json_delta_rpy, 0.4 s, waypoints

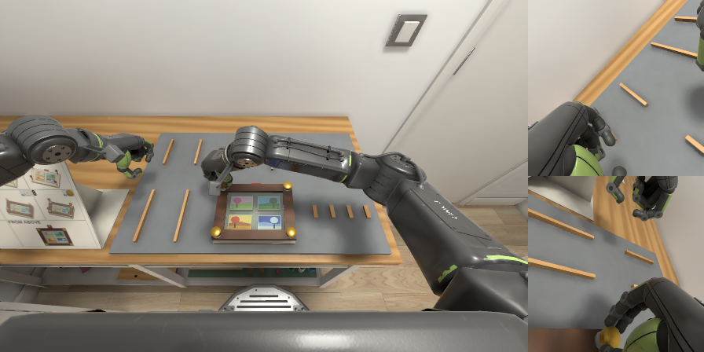R 422 124 87, 5 -2 -100, 49 87 1, 18, tips 15 28 124, 23 61 125, 6 62 125, -10 43 56, -22 42 51. L 439 327 135, -1 0 -100, -97 25 1, 14, tips 17 -26 106, 17 -67 108, 6 -44 74, -10 -40 66, -21 -39 60. Base. Head 0 54. Camera 96 3 570, 59 0 -81, 0 -100 0

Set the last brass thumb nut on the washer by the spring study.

{"right": {"position": {"x": 0.0, "y": 0.0, "z": -6.2}, "grip": 0.04, "thumb": {"thumb_x": 0.4, "thumb_y": 15.0, "thumb_z": -4.0}, "index": {"index_x": -0.4, "index_y": -5.0, "index_z": -1.3}, "middle": {"middle_x": -0.1, "middle_y": -8.5, "middle_z": -3.5}, "ring": {"ring_x": -0.1, "ring_y": 0.2, "ring_z": -0.2}, "little": {"little_x": 0.6, "little_y": -0.8, "little_z": 0.3}}, "left": {"position": {"x": 0.0, "y": -0.2, "z": 0.1}, "thumb": {"thumb_x": 0.1, "thumb_y": 0.1, "thumb_z": 0.0}, "index": {"index_x": -0.1, "index_y": 0.2, "index_z": 0.0}, "middle": {"middle_x": 0.0, "middle_y": -0.1, "middle_z": -0.1}, "ring": {"ring_x": 0.0, "ring_y": 0.1, "ring_z": -0.1}, "little": {"little_x": 0.2, "little_y": 0.1, "little_z": 0.0}}, "base": {"forward": -0.1, "left": -0.1, "turn_left": 0.0}, "head": {"pan": 0.1, "tilt": 0.0}}
